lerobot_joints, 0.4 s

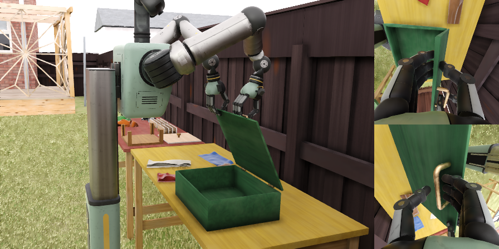R joints 121 10 -121 89 -72 50 -16, 484 -57 403, -33 1 -94, -94 2 33, 23, tips 0 -21 145, 23 19 147, 0 20 147, -23 20 146. L joints 131 24 -114 130 -65 12 12, 439 90 405, 22 0 -97, 97 -1 22, 4, tips 0 13 144, 23 -9 146, 0 -9 146, -23 -9 147. Torso joints 912. Base. Camera -256 -1376 634, 34 92 -18, 94 -34 1
{"right_j1.pos": 121.3, "right_j2.pos": 10.0, "right_j3.pos": -121.3, "right_j4.pos": 88.5, "right_j5.pos": -71.8, "right_j6.pos": 50.0, "right_j7.pos": -16.2, "right_grip.pos": 18, "right_thumb_x.pos": 0.0, "right_thumb_y.pos": -21.2, "right_thumb_z.pos": 144.8, "right_index_x.pos": 23.0, "right_index_y.pos": 19.3, "right_index_z.pos": 146.5, "right_middle_x.pos": 0.0, "right_middle_y.pos": 19.8, "right_middle_z.pos": 146.8, "right_ring_x.pos": -23.0, "right_ring_y.pos": 19.8, "right_ring_z.pos": 146.4, "left_j1.pos": 130.6, "left_j2.pos": 24.2, "left_j3.pos": -113.8, "left_j4.pos": 129.9, "left_j5.pos": -65.4, "left_j6.pos": 11.9, "left_j7.pos": 12.5, "left_grip.pos": 3, "left_thumb_x.pos": 0.0, "left_thumb_y.pos": 12.5, "left_thumb_z.pos": 144.1, "left_index_x.pos": 23.0, "left_index_y.pos": -9.3, "left_index_z.pos": 146.0, "left_middle_x.pos": 0.0, "left_middle_y.pos": -9.0, "left_middle_z.pos": 146.3, "left_ring_x.pos": -23.0, "left_ring_y.pos": -8.6, "left_ring_z.pos": 146.7, "t1.pos": 912.0, "forward.pos": 0.0, "left.pos": 0.0, "turn_left.pos": 0.0}

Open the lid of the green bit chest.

{"right_j1.pos": 127.5, "right_j2.pos": 8.1, "right_j3.pos": -124.8, "right_j4.pos": 87.1, "right_j5.pos": -70.5, "right_j6.pos": 55.7, "right_j7.pos": -17.5, "right_grip.pos": 19, "right_thumb_x.pos": 0.0, "right_thumb_y.pos": -21.4, "right_thumb_z.pos": 144.7, "right_index_x.pos": 23.0, "right_index_y.pos": 19.7, "right_index_z.pos": 146.7, "right_middle_x.pos": 0.0, "right_middle_y.pos": 20.7, "right_middle_z.pos": 146.3, "right_ring_x.pos": -23.0, "right_ring_y.pos": 20.1, "right_ring_z.pos": 146.4, "left_j1.pos": 130.6, "left_j2.pos": 24.0, "left_j3.pos": -113.8, "left_j4.pos": 129.9, "left_j5.pos": -65.4, "left_j6.pos": 11.9, "left_j7.pos": 12.7, "left_grip.pos": 0, "left_thumb_x.pos": 0.0, "left_thumb_y.pos": -3.6, "left_thumb_z.pos": 136.3, "left_index_x.pos": 23.0, "left_index_y.pos": -1.2, "left_index_z.pos": 142.8, "left_middle_x.pos": 0.0, "left_middle_y.pos": -0.4, "left_middle_z.pos": 142.9, "left_ring_x.pos": -23.0, "left_ring_y.pos": 3.3, "left_ring_z.pos": 141.7, "t1.pos": 912.8, "forward.pos": 0.0, "left.pos": -0.1, "turn_left.pos": 0.0}
